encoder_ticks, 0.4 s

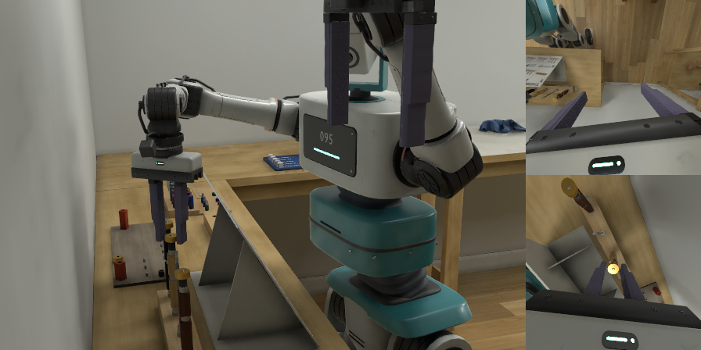R joints 104 20 -89 89 102 -96 -155, 463 -60 207, 0 -1 -100, 70 -72 1, 35. L joints 150 4 112 46 29 115 128, 383 485 508, 0 0 -100, 0 100 0, 128. Torso joints 389. Base. Camera 770 1033 635, -41 -87 -27, -90 43 -2
3227,2280,1030,3060,3214,959,286,35,3752,2097,3327,2570,2378,3353,3505,128,389,0,0,2048

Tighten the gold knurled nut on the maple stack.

3220,2280,1039,3061,3208,953,205,0,3752,2097,3327,2570,2378,3353,3505,128,388,0,0,2048
